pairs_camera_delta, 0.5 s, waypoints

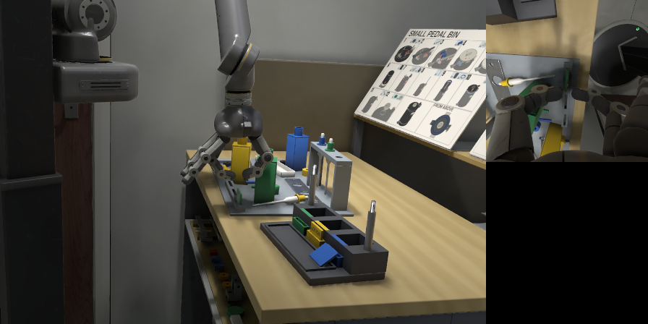R -9 39 1233, 0 97 25, -99 4 -16, 15, tips 0 -20 158, 30 125 157, 0 18 160, -30 124 157. Base. Camera 1234, 6 -97 -24

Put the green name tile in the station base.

position x=-1 y=+30 z=+7 rotation rx=-0.4 ry=-0.1 rz=-0.3 grip=+1 thumb thumb_x=+0 thumb_y=+0 thumb_z=+0 index index_x=+0 index_y=-1 index_z=+1 middle middle_x=+0 middle_y=+1 middle_z=+0 ring ring_x=+0 ring_y=+0 ring_z=+1 | base forward=+0 left=+0 turn_left=+0.0
